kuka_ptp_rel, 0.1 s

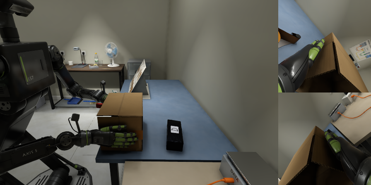R joints 8 39 -33 106 -3 -11 134, 514 -120 110, 42 91 -8, 89 -42 -14, 30, tips 55 104 74, 27 143 97, 4 153 102, -18 145 98, -40 123 85. L joints 7 26 -32 108 0 -18 121, 509 49 114, 42 -91 -6, -89 -42 15, 29, tips 56 -104 74, 27 -143 97, 4 -153 102, -17 -145 98, -40 -123 85. Torso joints 431. Base. Camera 630 -685 498, -4 93 -37, 100 4 0

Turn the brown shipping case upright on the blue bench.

R: PTP_REL {A1 0.01, A2 -0.58, A3 -0.10, A4 0.10, A5 -0.18, A6 -0.42, A7 -0.33}
R: GRIP(29.4)
L: PTP_REL {A1 0.07, A2 -0.74, A3 -0.12, A4 -0.17, A5 -0.34, A6 -0.27, A7 -0.26}
L: GRIP(29.0)
